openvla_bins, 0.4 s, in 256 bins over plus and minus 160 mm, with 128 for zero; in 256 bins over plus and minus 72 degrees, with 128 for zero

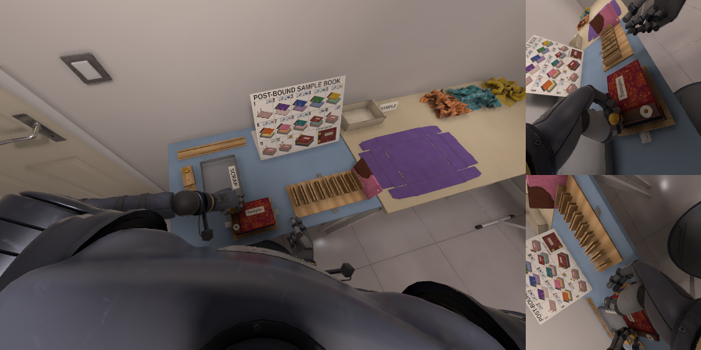R 110 161 603, -37 -84 40, 38 26 89, 16, tips 15 32 125, 24 62 125, 7 63 126, -9 40 66, -21 39 59. L -115 135 672, -1 46 89, -88 41 -22, 18, tips 15 -30 124, 24 -62 125, 6 -63 125, -10 -41 57, -22 -42 51. Base. Head 13 63. Camera 736, 0 -45 -89

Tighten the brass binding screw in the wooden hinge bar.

128 128 128 128 128 128 42 128 128 128 128 128 128 128 128 128 128 128 128 128 128 128 127 128 129 129 155 179 7 128 128 128 128 128 128 128 128 128 128 127 127 128 128 128 128 128 128 128 128
